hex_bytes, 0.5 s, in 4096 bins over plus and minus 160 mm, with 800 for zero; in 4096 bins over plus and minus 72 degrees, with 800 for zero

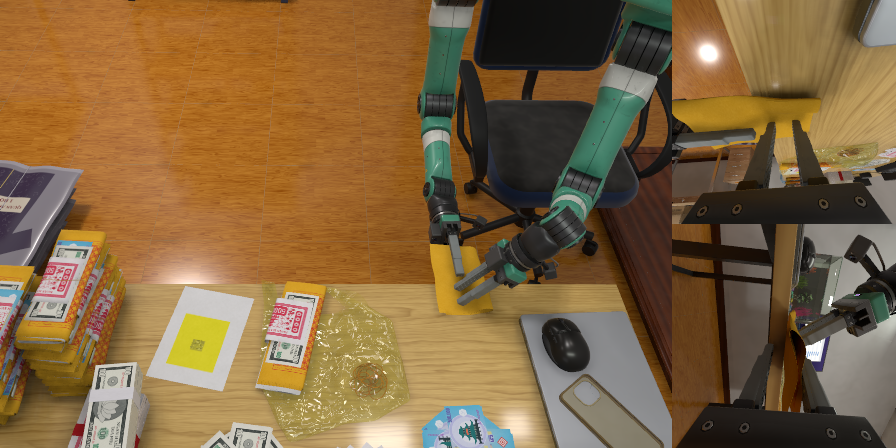R 278 1000 710, 4 0 -100, 0 -100 0, 31. L 278 982 657, -58 82 -3, 5 0 -100, 23. Base. Camera 998, 2 76 65, 100 -2 0

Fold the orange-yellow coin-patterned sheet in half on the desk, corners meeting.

7FE7F7800800800800FFF7F97FC7F5800800800B4C800800800
